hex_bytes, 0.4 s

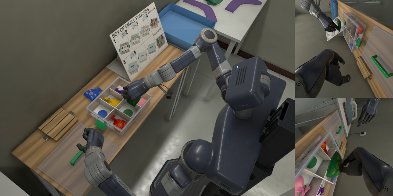R -19 940 718, -53 77 37, -63 -6 -78, 0, tips 13 39 126, 16 54 126, 6 44 69, -10 41 62, -21 40 56. L -179 894 450, -72 58 39, -47 0 -88, 24, tips 15 -20 124, 15 -74 126, 6 -43 74, -10 -40 66, -21 -39 60. Base. Camera 1086, 7 79 60, 100 -9 0

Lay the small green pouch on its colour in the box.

92080699A7CD88BA3BFFF800800800800800800800800800800800800800800800800800800800800800BFF800800800800800800800800800800800800800800800800800800
